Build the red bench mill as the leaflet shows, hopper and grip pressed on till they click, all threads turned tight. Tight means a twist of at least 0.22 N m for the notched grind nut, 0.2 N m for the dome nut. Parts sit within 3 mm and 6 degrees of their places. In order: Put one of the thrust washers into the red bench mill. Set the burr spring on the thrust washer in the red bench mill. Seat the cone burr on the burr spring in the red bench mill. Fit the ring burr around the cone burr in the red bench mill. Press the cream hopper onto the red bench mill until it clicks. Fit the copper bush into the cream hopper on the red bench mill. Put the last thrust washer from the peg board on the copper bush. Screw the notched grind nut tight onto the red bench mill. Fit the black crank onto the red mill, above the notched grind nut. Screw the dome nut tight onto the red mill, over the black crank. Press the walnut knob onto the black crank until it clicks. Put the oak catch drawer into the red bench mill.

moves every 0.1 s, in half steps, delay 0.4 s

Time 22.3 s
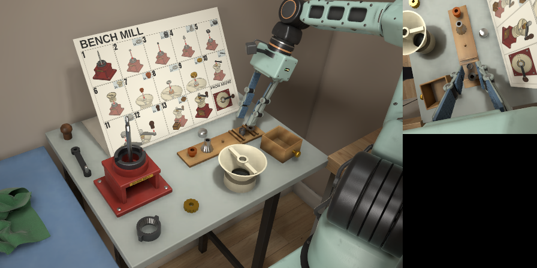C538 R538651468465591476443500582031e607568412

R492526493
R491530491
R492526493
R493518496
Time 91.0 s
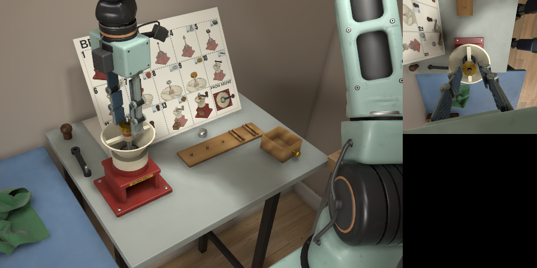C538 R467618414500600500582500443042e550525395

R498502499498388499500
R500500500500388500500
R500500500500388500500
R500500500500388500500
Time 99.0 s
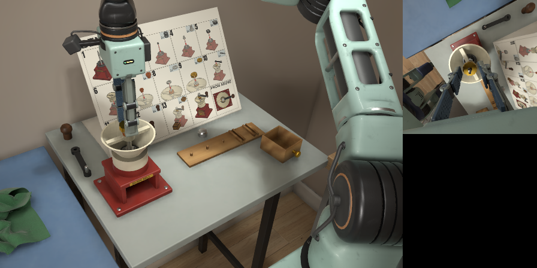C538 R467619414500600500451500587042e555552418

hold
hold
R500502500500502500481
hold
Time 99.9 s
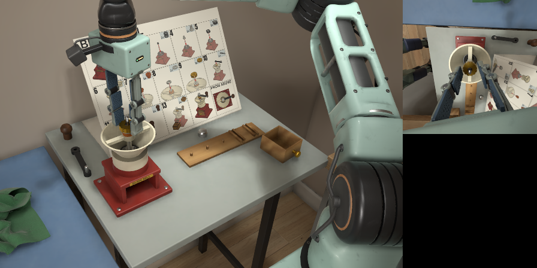C538 R467619414500600500421500561035e554556420

R500500500500522500500
R500500500500546500500e504488495
R500500500500576500500
R500500500502600501500e505468485
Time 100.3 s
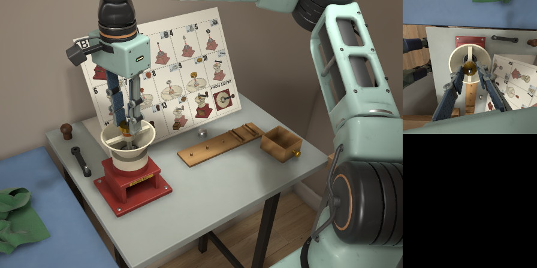C538 R467619414500600500421500561032e554556420

R500500500502608501500
R500500500502610501500
R502500501502610501500e502460475
R502500501502610501500
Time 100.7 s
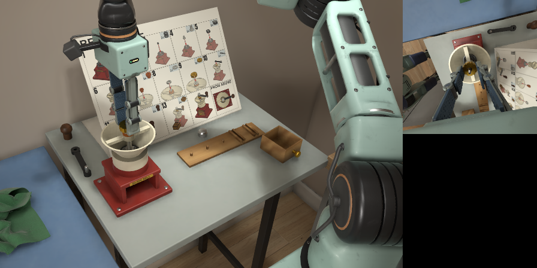C538 R467619414500600500446500584032e555553419

R503500499503610499500
R503500499503610499500e495462471
R503500499503610499500
R503500499503608499500
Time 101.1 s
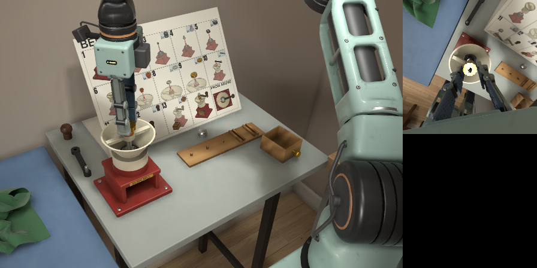C538 R467619414500600499526501597032e555545414

R503502499501610498500
R503502499501610498500
R503502499501608498500
R503502499501610496500
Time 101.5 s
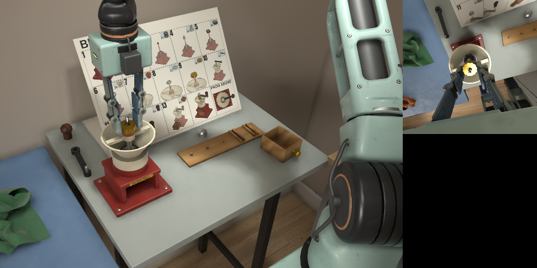C538 R467619414499600500590501545032e554537408

R503502499501610496500
R503502499501608498500
R503502499501608498500
R503502499501606498500
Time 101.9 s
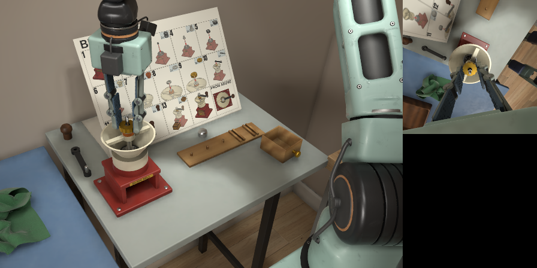C538 R467619414499600500593501463032e552528400

R503502499501588498500
R503502499501562498500
R503502499501532498500
hold
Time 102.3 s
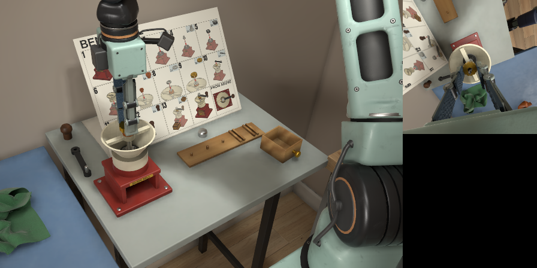C538 R467619414499600500535500406032e549522392

R503502499499500497500
hold
hold
R503502499501498498510
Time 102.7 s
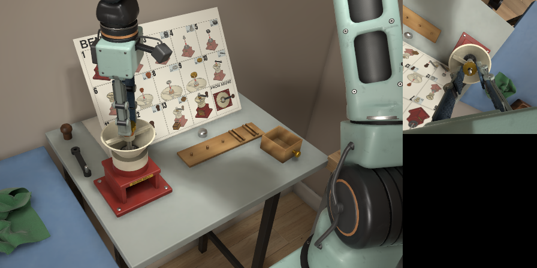C538 R467619414499600500487500401032e546520387

hold
hold
hold
R500500500498496499500
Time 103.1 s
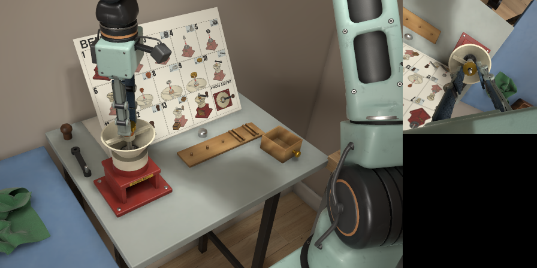C538 R467619414499600500486500401032e546520387

R500500500498476499500
R500500500500452500500
R500500500500422500500
R500500500500398500500
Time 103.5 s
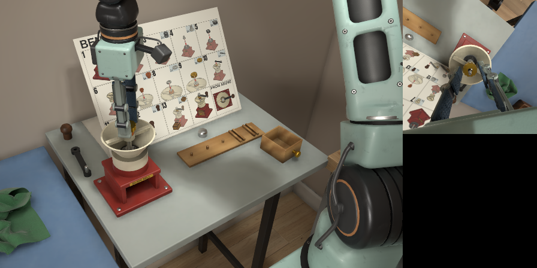C538 R467619414500600500487500401042e546520387

R499500502497390501500
R500500500498388499500
R500500500500388500500
R498500499500390500500
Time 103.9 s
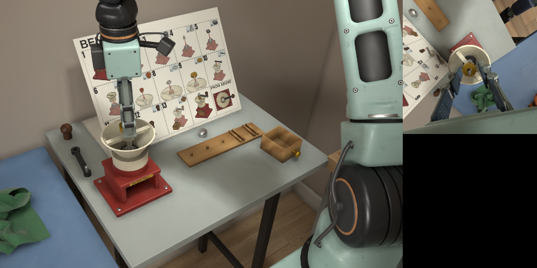C538 R467619414500600500533500405042e548522391

R500500500498388499500
R499500502498388499500
R499500502498388499500
R498500499500386500500
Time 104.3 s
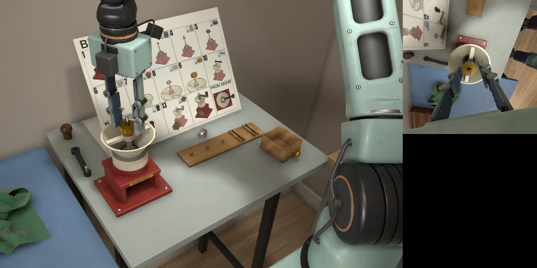C538 R468619414500600501593500462042e551528399

R498500499500390500500
R500500500498388499500e506544534
R500500500498388499500
R500502500500388500500
